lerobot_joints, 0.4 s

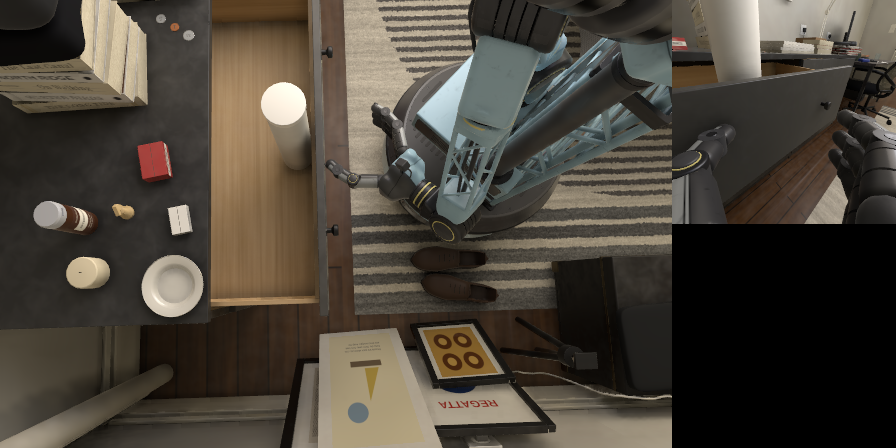R joints -74 26 36 138 104 -99 74, 215 411 727, 98 2 -18, 2 -100 0, 133, tips 0 -79 176, 30 78 178, 0 78 178, -30 78 178. Torso joints 101. Camera 39 676 1698, 8 -10 -99, -73 -68 0
{"j1.pos": -74.0, "j2.pos": 25.9, "j3.pos": 36.1, "j4.pos": 138.3, "j5.pos": 103.8, "j6.pos": -99.1, "j7.pos": 74.2, "grip.pos": 87, "thumb_x.pos": 0.0, "thumb_y.pos": -78.6, "thumb_z.pos": 175.9, "index_x.pos": 30.3, "index_y.pos": 78.0, "index_z.pos": 178.1, "middle_x.pos": 0.0, "middle_y.pos": 77.7, "middle_z.pos": 178.2, "ring_x.pos": -30.3, "ring_y.pos": 77.7, "ring_z.pos": 178.2, "t1.pos": 100.9}

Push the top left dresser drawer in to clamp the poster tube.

{"j1.pos": -71.0, "j2.pos": 26.9, "j3.pos": 33.7, "j4.pos": 135.1, "j5.pos": 98.6, "j6.pos": -97.5, "j7.pos": 71.0, "grip.pos": 89, "thumb_x.pos": 0.0, "thumb_y.pos": -81.6, "thumb_z.pos": 175.9, "index_x.pos": 30.3, "index_y.pos": 78.3, "index_z.pos": 178.0, "middle_x.pos": 0.0, "middle_y.pos": 78.1, "middle_z.pos": 178.1, "ring_x.pos": -30.3, "ring_y.pos": 78.0, "ring_z.pos": 178.1, "t1.pos": 101.0}
